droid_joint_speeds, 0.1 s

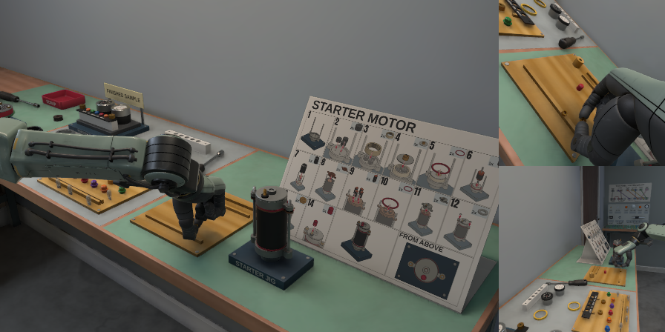R joints -3 14 74 42 -79 -81, 561 169 29, 2 9 -100, 19 98 9, 0, tips 22 43 128, 25 67 131, 8 52 81, -13 50 73. Torso joints 829. Base. Camera 764 -689 580, -10 90 -42, 99 11 -1

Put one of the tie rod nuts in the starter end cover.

[0.04, 0.07, 0.38, -0.10, -0.13, 0.55, 1.00, 0.000, 0.000, 0.000, 0.000, 0.000, 0.000, 0.000, 0.000, 0.000, 0.000, 0.000, 0.000, 0.000, 0.000, 0.000, 0.00]
